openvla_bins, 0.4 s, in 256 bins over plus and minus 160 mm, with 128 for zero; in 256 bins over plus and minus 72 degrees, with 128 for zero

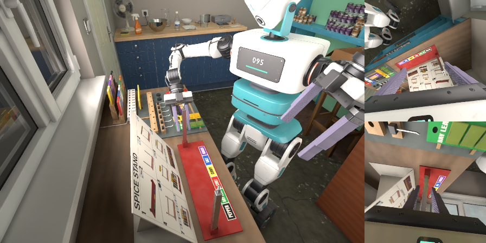R 6 32 886, 17 98 -13, 98 -15 15, 38. L 280 30 477, -39 71 59, -13 60 -79, 128. Base. Camera 664, -3 -80 -60

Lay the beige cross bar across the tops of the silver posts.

88 76 166 131 128 129 82 128 128 128 128 128 128 255 128 128 128
